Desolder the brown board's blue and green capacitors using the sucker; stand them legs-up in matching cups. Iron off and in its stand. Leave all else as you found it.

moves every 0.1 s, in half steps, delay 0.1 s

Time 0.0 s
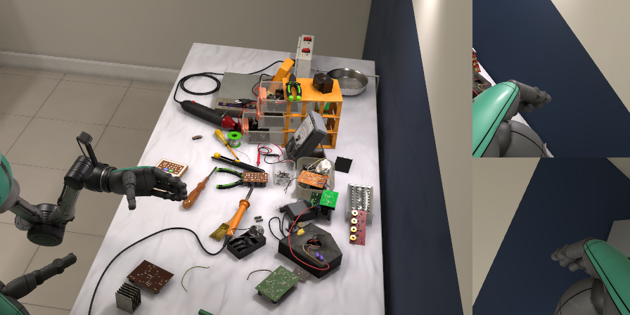C537 R453684412591500541539526412096t515488623i521606624m504606625r487607622l472604602e367743372 L468725517551494414414503449096t515512623i521394624m504394625r487393622l472396602e387802575

hold
Rt507504501i500503499m500501500
Rt537527501i501509496m500509499r500504499
Rt558557487i503525486m500522495r499513495l497504497
Rt550582467i505530479m500539482r497528485l494509493
Rt510587453i505527478m500535479r496531480l490516486
Rt485561464i503516485r496521484l491516485
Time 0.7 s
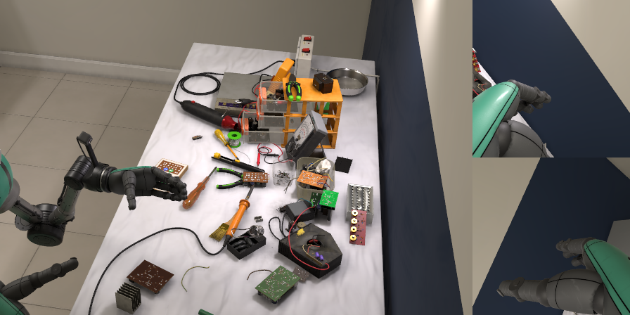C537 R453684412591500541539526412073t575541612i524627613m504631619r486621616l470607601e367743372 L468725517551494414414503449096t515512623i521394624m504394625r487393622l472396602e387802575

Ri501505494l494508492
Rt487510496i499500500m501500500
Rt495494506i493474520m500478515r500489509l499499501
Rt492479512i490441528m500425517r503447521l502477512
Rt483464510i492420520m501400482r506409498l511438506
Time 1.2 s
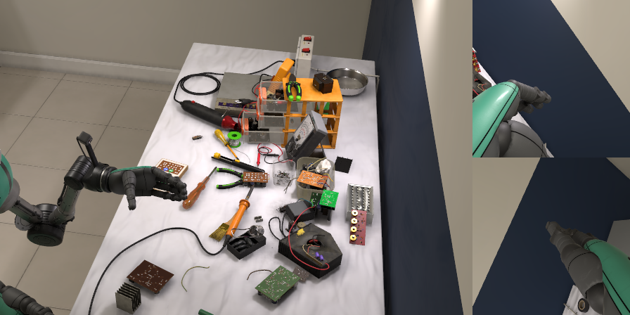C537 R453684412591500541539526412025t558600578i524635606m504646609r482640602l461618592e367743372 L468725517551494414414503449096t515512623i521394624m504394625r487393622l472396602e387802575

Rt471456500i497438506m502422455r507415458l515425477
Rt473463495m502467456r505454448l511449457
Rt482479494m501494480l507483466
Rt492491497i500497499m500499494l503498487
Ri500497499m500500498r500500496l501500495
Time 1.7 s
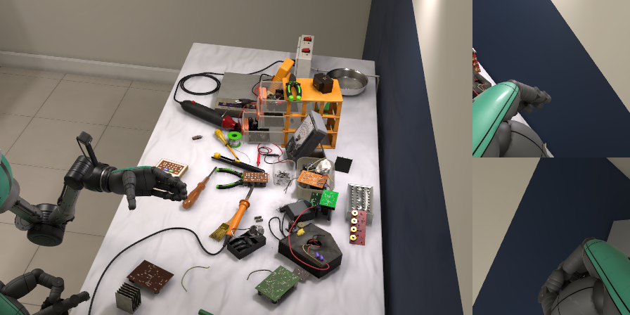C537 R453684412591500541539526412000t526548584i516554626m506543576r490540570l477539565e367743372 L468725517551494414414503449096t515512623i521394624m504394625r487393622l472396602e387802575

R501500502t497497498
R505502511504494500500i501496499
R515506526513486500500e505502502
R524512542523478502500e508502503
R532516558535470503500e514504506
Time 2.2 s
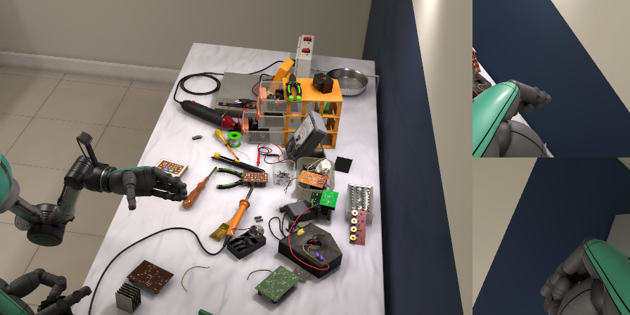C537 R454685415589499545543530415000t521544581i517549625m506543574r490540566l478539560e368744372 L468726517551494414414503449096t515512623i521394624m504394625r487393622l472396602e387802575

R536518576547462506500e517508507
R536520589558454510500e520510510
R533518597570450513500e523512511
R532514602583448520500e526514512
R527506602596446529500e527512514 L500498500
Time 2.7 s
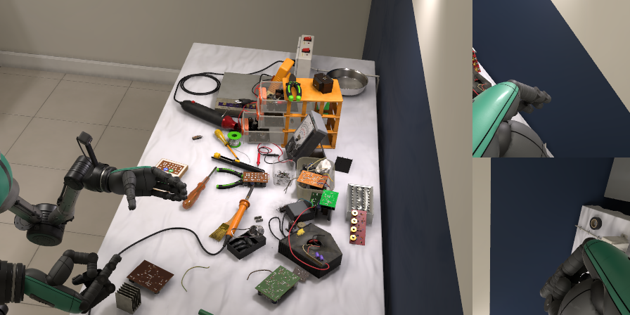C537 R463689436570477568563564456000t521544581i518548625m506544574r490540566l478539560e373746375 L468726517551494414414503449096t515512623i521394624m504394625r487393622l472396602e387802575

R524496595609446537500e528514517
R526490581617448546500e532518520
R536488560624452556500e533518522
R550488538629456565500e534518524
R564496518632460572500e533518526
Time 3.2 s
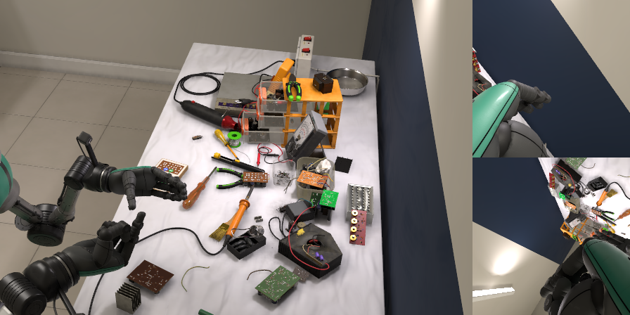C537 R470686458558436550532575558000t521544581i518548625m506544574r490540566l478539560e382749380 L468726517551494414414503449096t515512623i521394624m504394625r487393622l472396602e387802575

R578512500635464577500e532520529
R592534484635472582500
R603562475631480583500
R608590470626488581500
R605614469619494580500e528520531
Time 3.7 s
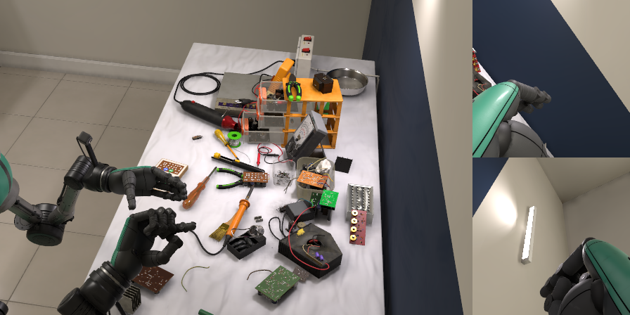C537 R493693456592462500488471595000t521544581i518548625m506544574r490540566l478539560e390753387 L468725517551494414414503449096t515512623i521394624m504394625r487393622l472396602e387802575

R593632471611502578500e525516528
R576642474601512571500e521512525
R558648479589518566500e518510524
R541644485578522560500e516510523
R525634488565522553500e515508522
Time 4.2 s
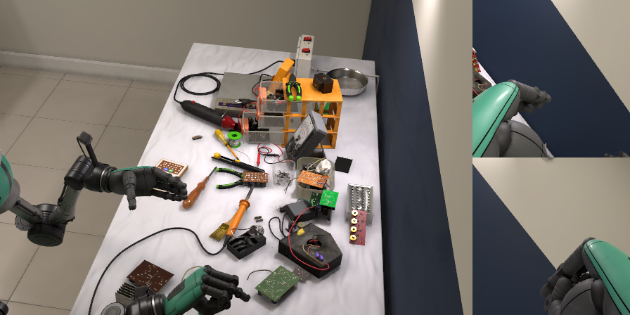C537 R516730448594534494534411529000t521544581i518548625m506544574r490540566l478539560e396757394 L468725517551494414414503449096t515512623i521394624m504394625r487393622l472396602e387802575

R514620491553522546500e513506518
R505598493542522537500e511504514
R501574497529518528500e509504514
R498548496518512518500e506502508
R497524499510506511500e502500504
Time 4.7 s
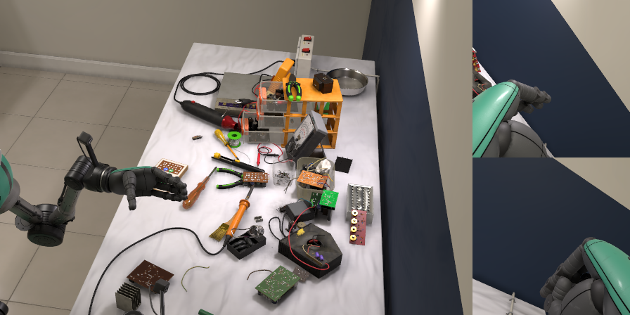C537 R519760447574568502567428481000t521544581i518548625m506543574r490540566l478539560e399760399 L468726517551494414414503449096t515512623i521394624m504394625r487393622l472396602e387802575

Re501498502
hold
hold
hold
R500500500
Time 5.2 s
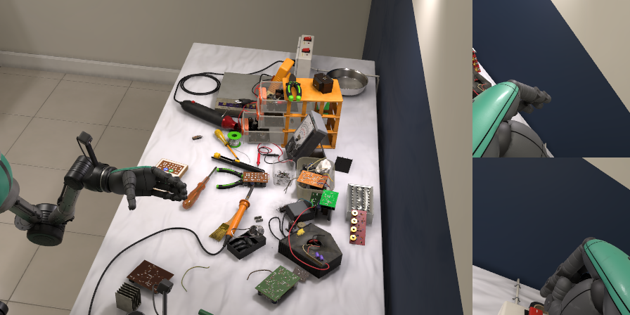C537 R518763446570571503569432477000t521544581i518548625m506544574r490540566l478539560e399759399 L468725517551494414414503449096t515512623i521394624m504394625r487393622l472396602e387802575

R499504498
R497508499
R498510501
R500510500
R500512500
R497512499
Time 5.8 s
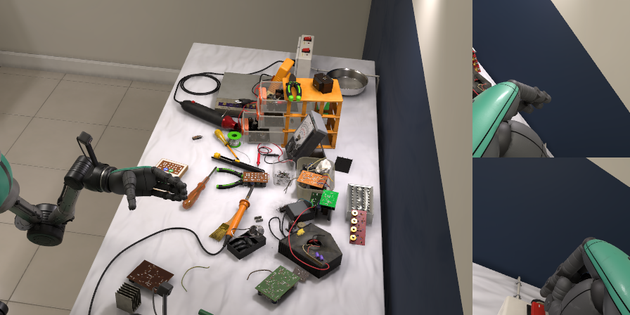C537 R518766446570571503569432477000t521544581i518548625m506544574r490540566l478539560e399761400 L468725517551494414414503449096t515512623i521394624m504394625r487393622l472396602e387802575

R498510501
R500510500
R500510500
R497510499
R497512499
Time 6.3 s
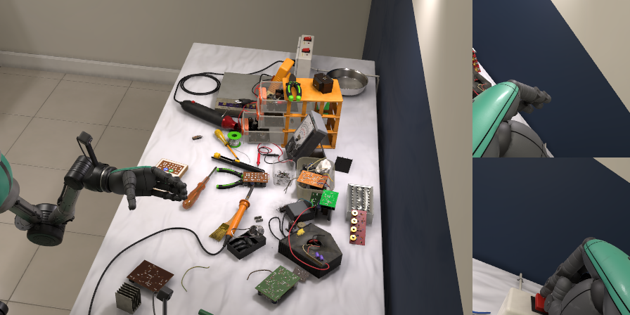C537 R518769446571571503569432477000t521544581i517548625m506544574r490540566l478539560e398762400 L468725517551494414414503449096t515512623i521394624m504394625r487393622l472396602e387802575

R500512500
R500508500i500498499
hold
Ri500497499
Ri500497499
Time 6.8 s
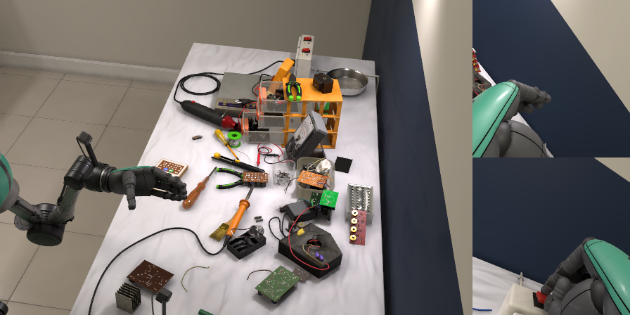C537 R518770446571571503569432477000t521544581i517551625m506544574r490540566l478539560e398763400 L468725517551494414414503449096t515512623i521394624m504394625r487393622l472396602e387802575

R499494498
R499470498i500496499
R491446504501502506500i501495498e509468496
R470436517501504515500i500498500e510456493
R452444525500504527500i500501500
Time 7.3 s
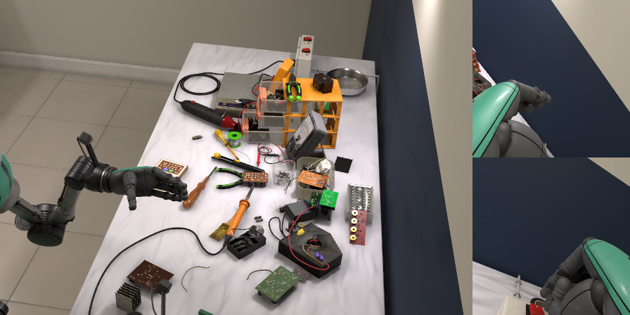C537 R516763447569573502571434476000t521544581i518546624m506543574r490540566l478539560e399760399 L468725517551494414414503449096t515512623i521394624m504394625r487393622l472396602e387802575

R441460529499502536500i500500501
R438468532500502538500
R436472533500504538500i500500501
R434474534500504538500i500501500
R434472534501504539500e520460524
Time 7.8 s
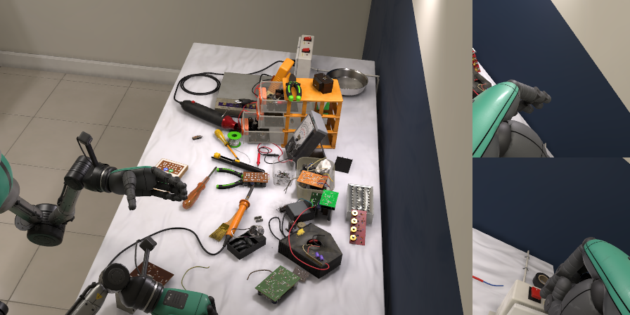C537 R500754455544590501587458473000t521544581i518546624m506543574r490540566l478539560e402750400 L468725517551494414414503449096t515512623i521394624m504394625r487393622l472396602e387802575

R436472533501504539500i500499500e522458527
R438472532499504538500
R438476532499504538500i500499500
R438474532501504539500i500501500
R447478528500504533500e514462529
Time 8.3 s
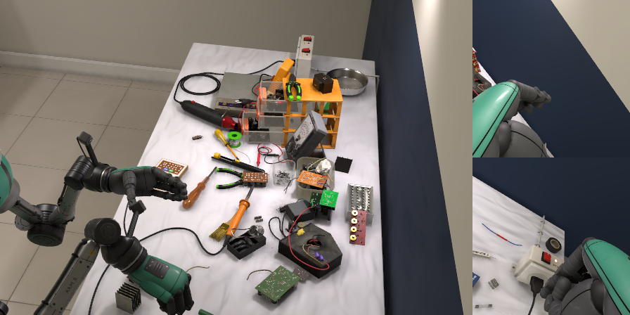C537 R482748463512599500595489470000t521544581i517547624m506543574r490540566l478539560e407741407 L468725517551494414414503449096t515512623i521394624m504394625r487393622l472396602e387802575

R469486515500502518500
hold
R500498500501500502500i500502501
hold
R498494501 L498494501e498500492
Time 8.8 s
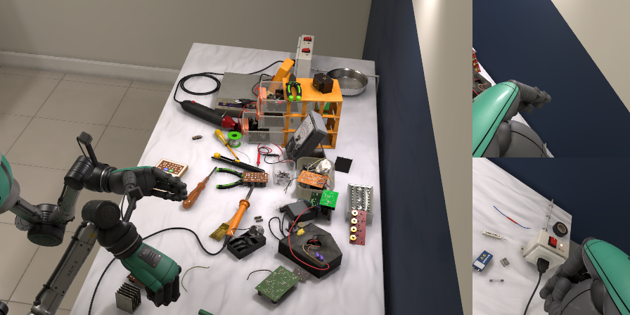C537 R476745466500600500595500469000t521544580i518546624m506543574r490540566l478539560e409736411 L468725517551494414414503449096t515512623i521394624m504394625r487393622l472396602e387802575

R496478502i499501500e500502513 L494478501499500498500e492494466
R496458500499500498500e495498527 L494458501e485478445
R494444501e491486533 L493446499e481462438
R496440500e489474532 L496442500e485452441
R500450500e488474530 L498450501e483454451
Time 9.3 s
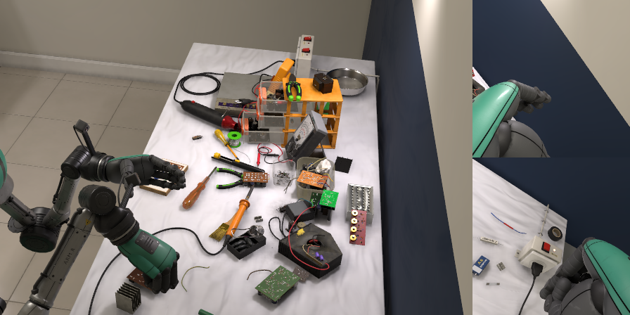C537 R475735466501600500595499469000t521544580i518545624m506543574r490540566l478539560e408734415 L467716517550492414414504449096t515512623i521394624m504394625r487393622l472396602e386798566

R502460499i500502501e486476527 L504460498e478454459
R502468499e486478527 L504466498e475454461
R503476501500500500500e484484527 L504474498501500502500e468456462
R504492500501500502500e486498527 L504490498e467470465
R504504498e493508519 L504502498e480488476
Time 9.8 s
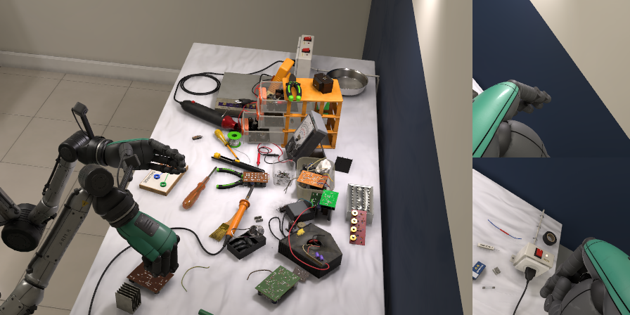C537 R476726466500600500595500469000t521544580i518547624m506543574r490540566l478539560e404728424 L467706517550493414414504449096t515512623i521394624m504394625r487393622l472396602e378784553

hold
hold
hold
hold
R496496502 B500503500
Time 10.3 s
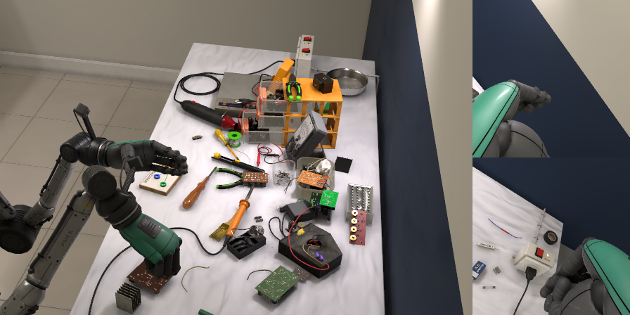C537 R476727466500600500595501469000t521544580i518547624m506543574r490540566l478539560e404729425 L468707517550493414414503449096t515512623i521394624m504394625r487393622l472396602e377784551

B501510500
B503519500
B505528500
B507536500
B508544500
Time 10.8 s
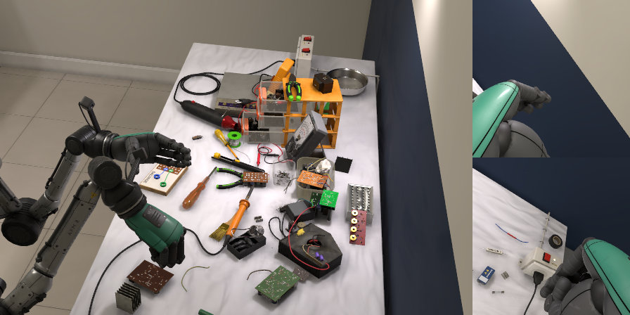C537 R479727474500600500595500469000t521544580i518547624m506543574r490540566l478539560e406729432 L471707526551493414414504449096t515512623i521394624m504394625r487393622l472396602e380784558

B509551500
L500500504 B510558499
B511563499
B511567500
B512569500
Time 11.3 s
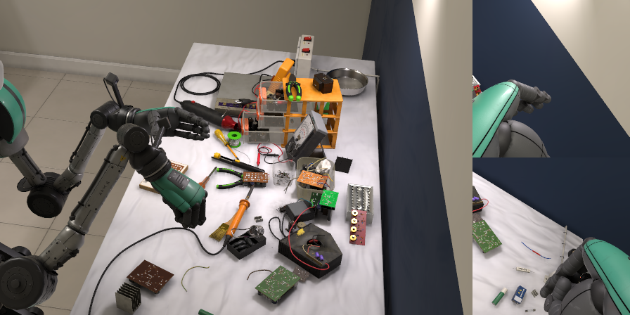C537 R489727506500600500595500469000t521544580i518547624m506543574r490540566l478539560e417729466 L481707558550493414414504449096t515512623i521394624m504394625r487393622l472396602e390784592

B512571500
B513571500
B512570500
B512567499
B511564499
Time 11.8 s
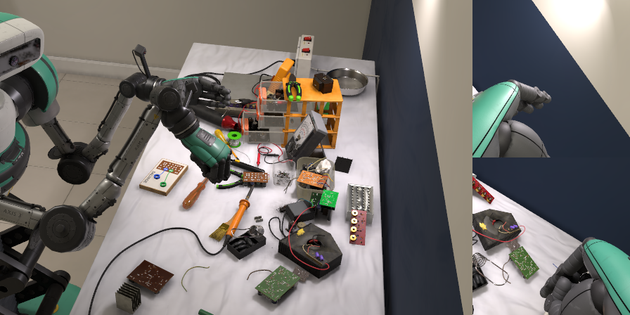C537 R500727538500600500595500469000t521544580i518547624m506543574r490540566l478539560e426729494 L492707590550493414414503449096t515512623i521394624m504394625r487393622l472396602e400784621

B510559500
B509554500
B508547500
B507540500
B506531500
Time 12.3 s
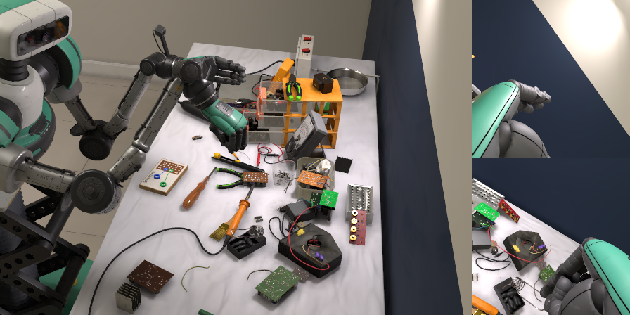C537 R508727566500600500595500469000t521544580i518547624m506543574r490540566l478539560e435729523 L500707618550493414414503449096t515512623i521394624m504394625r487393622l472396602e409784650

B504522500
B502513500
hold
hold
hold
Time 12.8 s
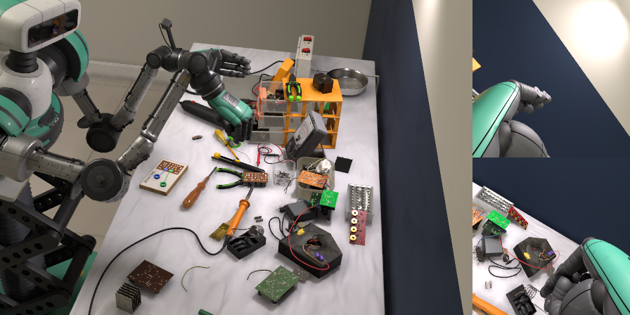C537 R511727574500600500595500469000t521544580i518547624m506543574r490540566l478539560e439729533 L503707625550493414414504450096t515512623i521394624m504394625r487393622l472396602e412784660

hold
hold
hold
hold
hold
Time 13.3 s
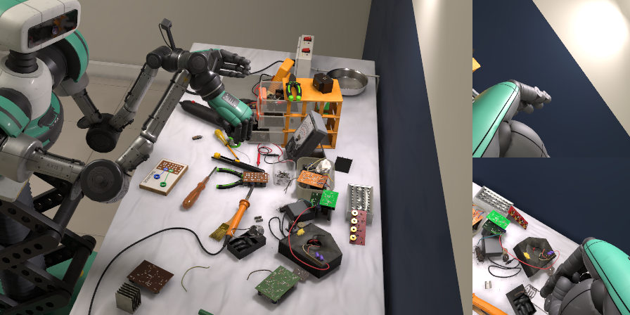C537 R511727573500600500595500469000t521544580i518547624m506543574r490540566l478539560e439729533 L503707625550493414414504449096t515512623i521394624m504394625r487393622l472396602e412784660

hold
Li501500500m501500500r500516501l500505502
Li502500500r500543492l502529507
Li502500500m502500500r502562465l506558491
Lr503547448l507558463
